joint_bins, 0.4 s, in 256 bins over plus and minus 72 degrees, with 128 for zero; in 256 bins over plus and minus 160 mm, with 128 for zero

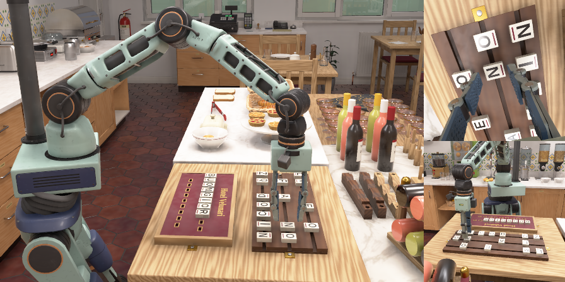R joints 15 53 -25 75 23 57 64, 558 -297 57, 0 0 -100, -95 30 0, 47. Torso joints 403. Base. Camera 131 -1329 629, 21 92 -33, 97 -22 -1

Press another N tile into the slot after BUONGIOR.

128 129 128 128 128 127 128 87 128 128 128 128
